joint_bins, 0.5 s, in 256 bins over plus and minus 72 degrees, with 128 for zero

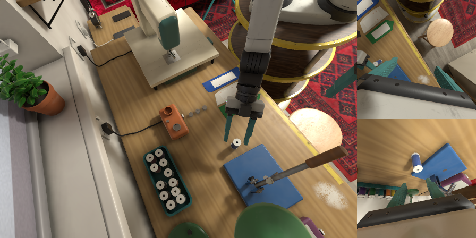R joints 0 43 -2 113 0 -21 -11, 744 -146 104, 70 8 -71, -11 99 0, 56. L joints -9 25 0 96 -10 61 14, 606 99 272, 0 0 -100, 0 100 0, 110. Camera 948 -223 686, -35 -22 -91, -32 94 -11

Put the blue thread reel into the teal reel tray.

124 130 126 131 133 122 128 130 128 128 128 128 128 128 128 255
